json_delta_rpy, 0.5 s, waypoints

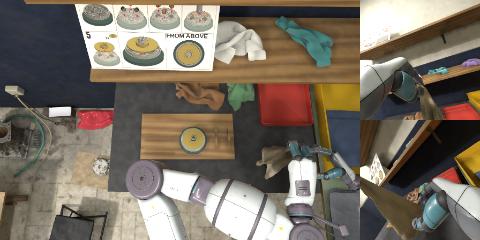R 651 -107 167, -19 95 -26, 98 19 0, 56, tips 21 20 153, 30 96 154, 6 96 154. L 629 58 443, 70 -6 -71, -69 -32 -65, 0, tips 21 -53 151, 30 -68 154, 6 -67 152. Base. Camera 458 383 1209, 25 5 -97, 19 -98 0

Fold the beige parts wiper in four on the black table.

{"right": {"position": {"x": -5.8, "y": -1.9, "z": -1.4}, "rotation": {"roll": 1.3, "pitch": 0.4, "yaw": -6.2}, "grip": 0.39, "thumb": {"thumb_x": 0.0, "thumb_y": 5.2, "thumb_z": 0.0}, "index": {"index_x": 0.0, "index_y": -3.1, "index_z": 0.0}, "middle": {"middle_x": 0.0, "middle_y": -2.7, "middle_z": 0.0}}, "left": {"position": {"x": 11.0, "y": -4.3, "z": -0.4}, "rotation": {"roll": 0.7, "pitch": -0.2, "yaw": 3.6}, "thumb": {"thumb_x": 1.9, "thumb_y": -12.5, "thumb_z": -4.9}, "index": {"index_x": -0.8, "index_y": 10.2, "index_z": -4.3}, "middle": {"middle_x": 0.1, "middle_y": 1.5, "middle_z": -0.7}}}
